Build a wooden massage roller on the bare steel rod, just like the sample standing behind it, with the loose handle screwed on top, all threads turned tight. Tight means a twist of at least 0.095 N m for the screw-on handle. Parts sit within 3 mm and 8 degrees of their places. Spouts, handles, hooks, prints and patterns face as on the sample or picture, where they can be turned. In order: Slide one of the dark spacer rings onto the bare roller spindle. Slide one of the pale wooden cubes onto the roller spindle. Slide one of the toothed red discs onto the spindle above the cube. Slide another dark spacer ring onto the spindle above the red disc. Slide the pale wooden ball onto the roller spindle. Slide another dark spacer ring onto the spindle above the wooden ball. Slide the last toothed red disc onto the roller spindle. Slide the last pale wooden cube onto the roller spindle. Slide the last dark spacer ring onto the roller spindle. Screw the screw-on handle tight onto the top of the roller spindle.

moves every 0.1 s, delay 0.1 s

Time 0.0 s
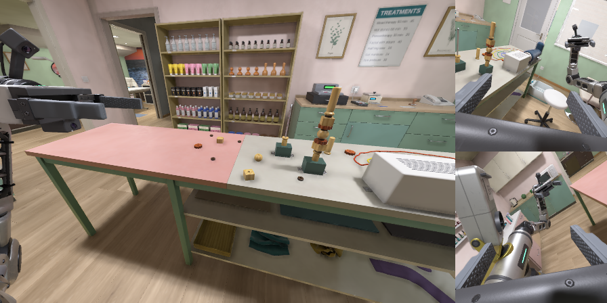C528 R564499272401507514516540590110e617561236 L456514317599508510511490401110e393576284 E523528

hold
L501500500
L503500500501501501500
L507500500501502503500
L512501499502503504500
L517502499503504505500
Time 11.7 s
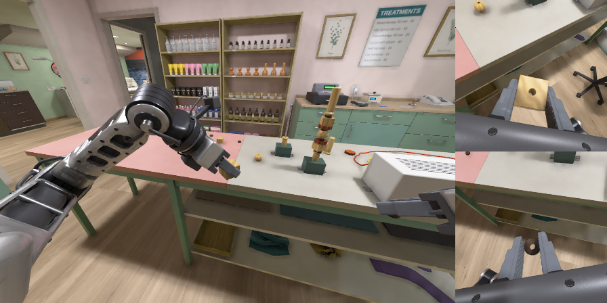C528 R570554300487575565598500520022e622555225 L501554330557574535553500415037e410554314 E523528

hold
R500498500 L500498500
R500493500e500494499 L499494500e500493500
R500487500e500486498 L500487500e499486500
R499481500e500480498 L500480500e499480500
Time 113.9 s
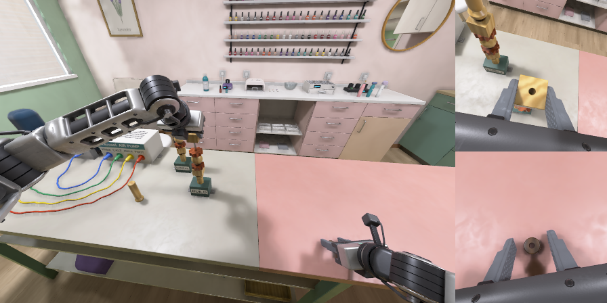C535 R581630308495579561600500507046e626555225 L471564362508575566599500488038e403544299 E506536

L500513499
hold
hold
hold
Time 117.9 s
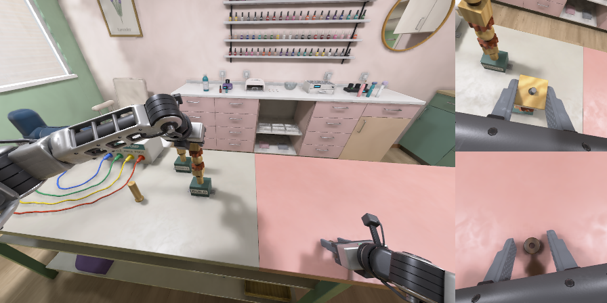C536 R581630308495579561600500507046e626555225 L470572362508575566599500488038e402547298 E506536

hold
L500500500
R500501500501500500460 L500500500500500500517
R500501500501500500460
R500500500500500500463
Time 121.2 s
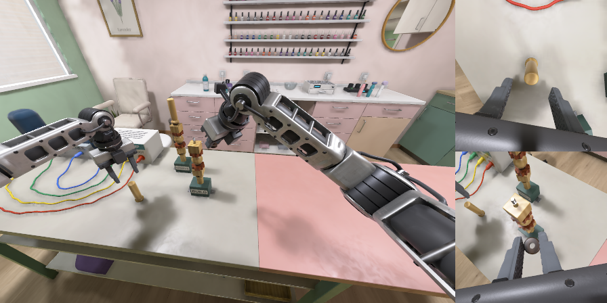C535 R484563351458579545573500568023e566555297 L408599349500600500562500579055e385549281 E506536

R471495518501499501500 L500500500
R484499511
R496500504
R501500501
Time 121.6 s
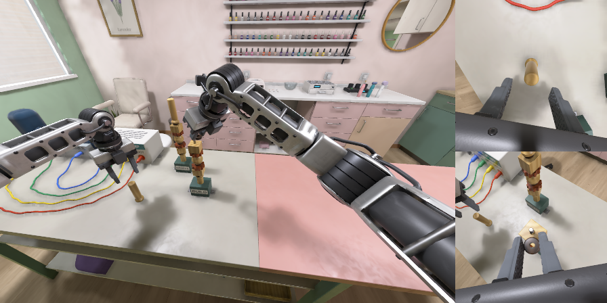C536 R474561357457579544572500570023e553549299 L408600349500600500562500579055e385549281 E506536

hold
R499500502
R492502508
R486504514
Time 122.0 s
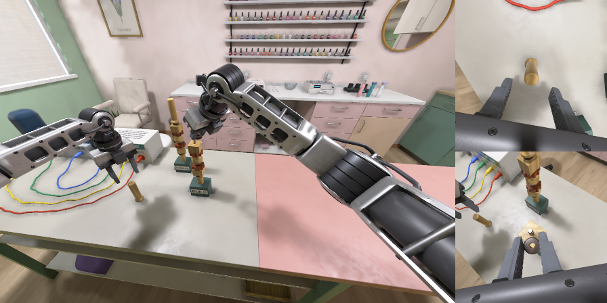C535 R473561358457579544572500569023e553549299 L408599350500600500562500579055e385549281 E506536

R489505512
R495506506
R499506502
R500506500
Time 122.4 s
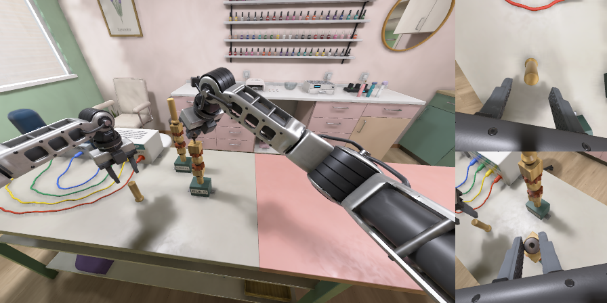C535 R469563362457579544572500570023e548547299 L408599350500600500562500579055e385549281 E506536

hold
R500502500
hold
hold
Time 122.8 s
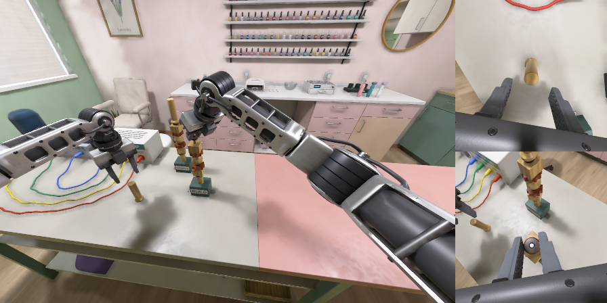C535 R470565362457579544572500569023e548548299 L408599350500600500562500579055e385549281 E506536

R500506500 L500518500
R500512500 L500536500
R500510500 L500546500e503511500
L500545501
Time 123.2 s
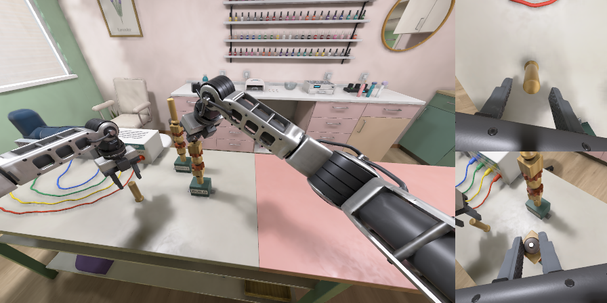C535 R469566362456578545572500570023e548550299 L408609350500600500562500579055e385551281 E506536

L500537501
R501507501 L500524501
L500511501
hold
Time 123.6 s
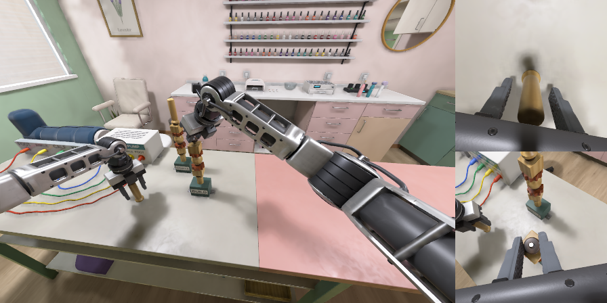C535 R469566362456578545572500570023e549550299 L408623350500600500562500579055e387556282 E506536

hold
R501507501499500498518 L500500500500500500460
L500500500500500500460
L500501500499500500460
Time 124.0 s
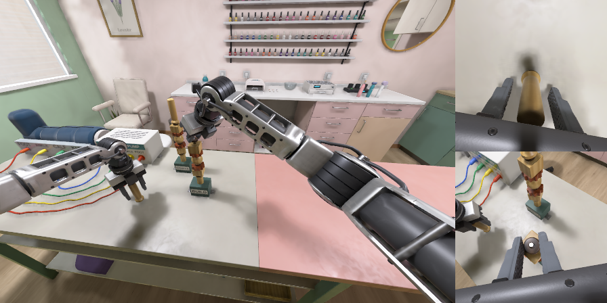C535 R470567362457578545572500570037e549550299 L408623350500600500562500579037e387556282 E506536

L500500500499500500475
hold
hold
R510495489500500501500 L501483500
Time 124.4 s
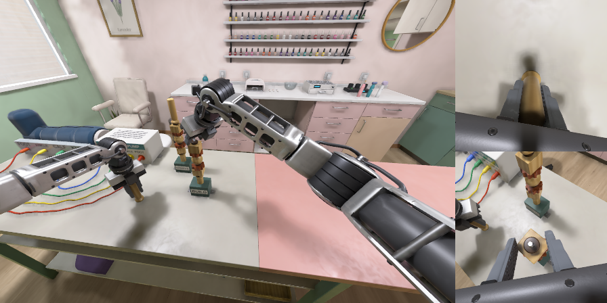C535 R470568362457579545572500570041e548550299 L408623350500600499562500579025e388556282 E506536

R520491480501499502500 L503466500
R521495482505498506500 L513456499501499500500
R515504488509496510500 L524456499500498500500
R510520493511495512500 L531457499500497500500
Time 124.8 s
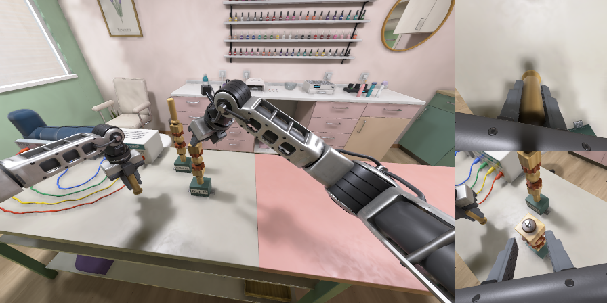C535 R476566355452573548570500571041e558554298 L412609349500600500561500579025e386552282 E506536

R507533496510495512504 L535459498500497500500
R505543497508496510500 L536460497500497500500
R504547498507497508504 L536460498499497500500
R503549498506497507500 L536460498499498500500
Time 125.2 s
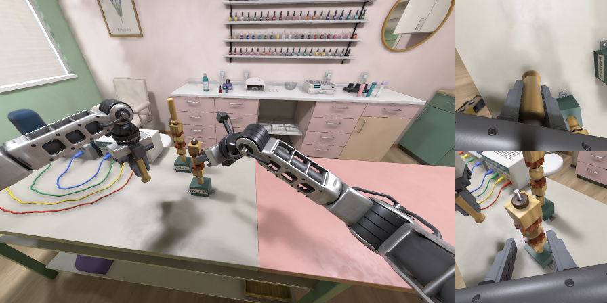C535 R479581353438557553565501576047e570571289 L427591348500600500557500582025e389548286 E506536

R502549498506498506500 L536460498500498500500e515480518
R502549499506498505500 L536461498500497500500e514468517
R501547500505498505503 L536461498500497500500e515464517
R496539505504498505500 L536460498500497499500e519462515
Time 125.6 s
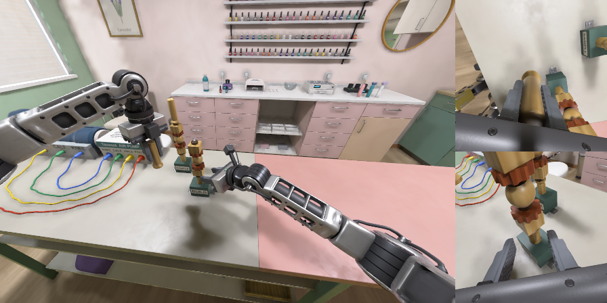C535 R480602353431547555563500578050e574583279 L442574348499600500554500584025e396540295 E506536

R488528510 L536460498e521461513
R482516514501500501500 L537463500500498500500e526460512
R479508516501500501500 L539468504500498500500e531462512
R479506516 L537480510e533475512
